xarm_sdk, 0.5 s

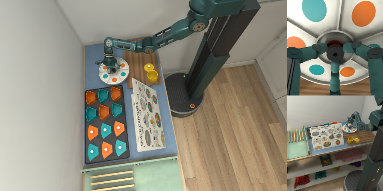R 643 -17 56, 0 -1 -100, -45 -89 1, 35, tips 0 -26 152, 22 13 151, -23 13 152. Base. Camera 434 668 1117, 1 -37 -93, -99 14 -6
arm.set_servo_cartesian([642.7, -17.1, 56.0, 179.6, -0.1, -26.7])
arm.set_gripper_position(201)
arm.move_thumb(0.0, -25.6, 152.1)
arm.move_index(22.2, 12.8, 151.5)
arm.move_middle(-22.6, 13.0, 152.2)
base.move(0.0, 0.0, 0.0)

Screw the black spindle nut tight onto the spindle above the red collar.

arm.set_servo_cartesian([643.8, -17.2, 56.6, 179.9, 0.1, 7.9])
arm.set_gripper_position(81)
arm.move_thumb(0.0, -15.5, 149.5)
arm.move_index(11.7, 7.0, 148.7)
arm.move_middle(-11.0, 6.1, 147.9)
